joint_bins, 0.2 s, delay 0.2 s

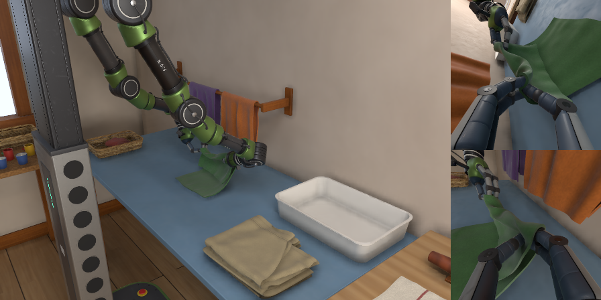R joints 9 20 38 57 -95 -33, 550 -82 127, 47 80 -37, 89 -42 19, 0, tips 0 -6 145, 12 3 148, -12 4 147. L joints 10 18 48 28 -84 -83, 530 119 112, 16 -90 -40, -46 29 -83, 0, tips 0 3 140, 12 -5 144, -12 -5 144. Torso joints 837. Base. Camera -406 -1345 811, 54 75 -38, 80 -60 -3

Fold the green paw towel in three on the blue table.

127 112 159 109 118 124 0 128 128 128 128 128 128 128 128 128 126 112 153 121 127 124 0 128 128 128 128 128 128 128 128 128 128 128 128 128
